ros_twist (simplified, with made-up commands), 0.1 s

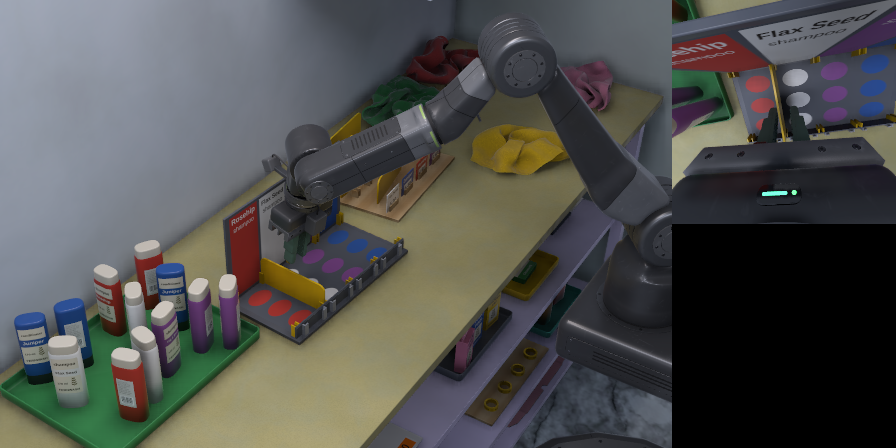R 593 331 106, 17 -2 -99, -13 -99 0, 17. Base. Camera -291 1509 1212, 46 -68 -58, -83 -56 0

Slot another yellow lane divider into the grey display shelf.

twist: {linear: {x: 0.007, y: -0.195, z: 0.121}, angular: {x: 0.00, y: -0.01, z: -0.73}}
gripper: {position: 0.017}
cmd_vel: {linear: {x: 0.000, y: 0.000}, angular: {z: 0.00}}
